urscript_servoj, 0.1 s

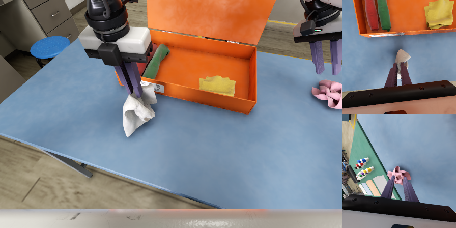R joints 97 34 -105 48 -110 108 -117, 545 -496 129, -26 -56 -78, 73 41 -54, 29. L joints 110 31 -102 103 -74 81 56, 443 98 140, 3 -6 -100, -22 -97 5, 11. Torso joints 302. Base. Head 0 55. Camera 142 0 460, 57 0 -82, 0 -100 0
servoj([1.6854, 0.5925, -1.8317, 0.8371, -1.9126, 1.8933, -2.0357]) # right
rq_move(196) # right
servoj([1.9238, 0.5462, -1.7790, 1.7927, -1.2881, 1.4209, 0.9851]) # left
rq_move(233) # left
set_torso([0.302])
set_base([0.000, 0.000, 0.0000])
set_head([-0.0008, 0.9591])

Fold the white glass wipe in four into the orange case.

servoj([1.6613, 0.5533, -1.8838, 0.7940, -1.9528, 1.8709, -2.1850]) # right
servoj([1.9536, 0.5402, -1.7831, 1.7865, -1.2617, 1.4129, 0.9750]) # left
rq_move(244) # left
set_base([0.000, 0.000, -0.0002])
